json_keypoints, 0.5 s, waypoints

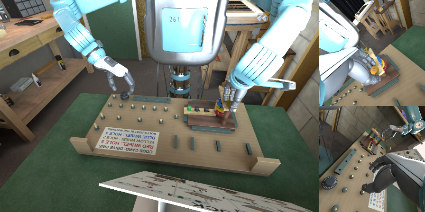R 436 -222 940, 0 0 -100, 18 98 0, 52, tips 15 13 124, 24 80 125, 7 80 125. L 484 176 946, 0 0 -100, 100 2 0, 35, tips 16 -22 124, 24 -72 126, 6 -72 125. Base. Camera 925 5 1306, -74 -12 -66, -14 99 -3
{"right": {"points": [436.3, -222.7, 1059.7, 430.1, -257.8, 939.6, 442.9, -186.7, 939.9], "thumb": [15.1, 13.0, 124.5], "index": [23.9, 80.1, 125.1], "middle": [6.5, 80.3, 125.4]}, "left": {"points": [483.0, 176.6, 1065.6, 511.1, 176.9, 945.7, 455.9, 176.0, 945.4], "thumb": [15.6, -21.6, 124.5], "index": [24.1, -71.6, 125.5], "middle": [6.4, -72.0, 125.2]}, "base": [0.0, 0.0, 0.000]}

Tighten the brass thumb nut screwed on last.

{"right": {"points": [436.3, -222.8, 1059.7, 430.1, -258.0, 939.5, 442.9, -186.8, 939.8], "thumb": [15.3, 12.1, 124.4], "index": [23.9, 80.3, 125.1]}, "left": {"points": [482.8, 177.6, 1066.3, 502.6, 197.9, 946.5, 464.5, 158.1, 946.2], "thumb": [15.7, -21.8, 124.0], "index": [24.0, -72.3, 125.6], "middle": [6.5, -71.6, 124.9]}, "base": [-0.1, -0.2, 0.000]}
